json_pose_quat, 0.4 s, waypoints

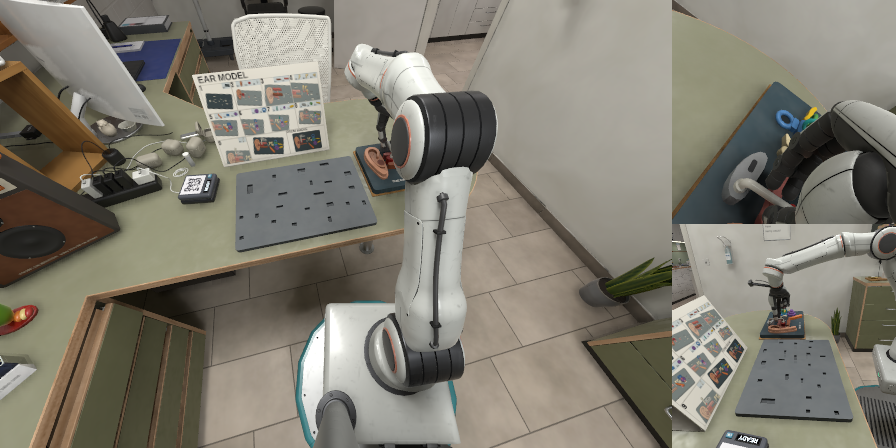R 716 -40 91, 0 1 -100, 25 -97 -1, 16, tips 21 48 177, 34 84 178, 9 85 178, -14 58 88, -31 57 80. Camera 13 156 602, 56 0 -83, 0 -100 0
{"arm": {"position": [0.716, -0.040, 0.091], "rotation": [0.003, -0.992, -0.125, 0.000], "gripper": 0.016, "thumb": [0.021, 0.048, 0.177], "index": [0.034, 0.084, 0.178], "middle": [0.009, 0.085, 0.178], "ring": [-0.014, 0.058, 0.088], "little": [-0.031, 0.057, 0.080]}}

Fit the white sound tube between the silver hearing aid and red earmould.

{"arm": {"position": [0.693, -0.040, 0.145], "gripper": 0.053, "thumb": [0.021, 0.027, 0.176], "index": [0.034, 0.106, 0.178], "middle": [0.009, 0.107, 0.178], "ring": [-0.014, 0.058, 0.092], "little": [-0.030, 0.057, 0.082]}}
